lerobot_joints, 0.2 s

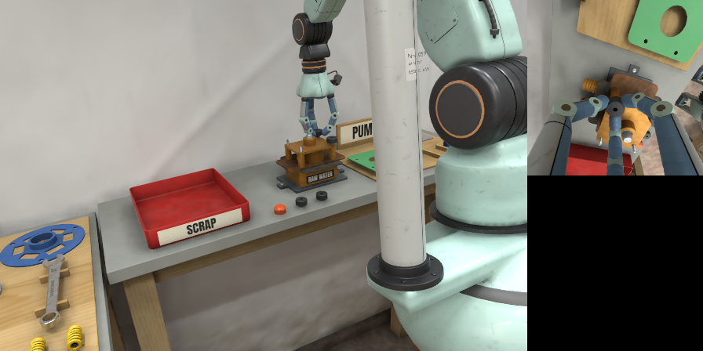R joints 0 20 107 0 47 -168, 453 0 111, -1 0 -100, -98 21 1, 20, tips 0 -18 146, 16 9 146, -15 9 146. Torso joints 280. Base. Camera -411 515 408, 86 -35 -38, -41 -91 -9
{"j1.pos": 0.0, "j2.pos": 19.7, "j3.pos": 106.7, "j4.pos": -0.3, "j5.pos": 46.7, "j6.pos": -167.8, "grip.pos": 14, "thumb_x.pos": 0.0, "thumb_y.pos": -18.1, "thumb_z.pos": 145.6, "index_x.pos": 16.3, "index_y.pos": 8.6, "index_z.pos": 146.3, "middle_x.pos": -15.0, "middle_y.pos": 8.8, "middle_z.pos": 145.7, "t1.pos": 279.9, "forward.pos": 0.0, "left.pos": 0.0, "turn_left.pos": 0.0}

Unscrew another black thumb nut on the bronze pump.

{"j1.pos": 0.0, "j2.pos": 19.6, "j3.pos": 106.6, "j4.pos": 0.0, "j5.pos": 46.9, "j6.pos": -156.8, "grip.pos": 15, "thumb_x.pos": 0.0, "thumb_y.pos": -20.2, "thumb_z.pos": 145.6, "index_x.pos": 17.9, "index_y.pos": 10.1, "index_z.pos": 146.4, "middle_x.pos": -17.0, "middle_y.pos": 9.3, "middle_z.pos": 145.7, "t1.pos": 280.0, "forward.pos": 0.0, "left.pos": -0.1, "turn_left.pos": 0.0}
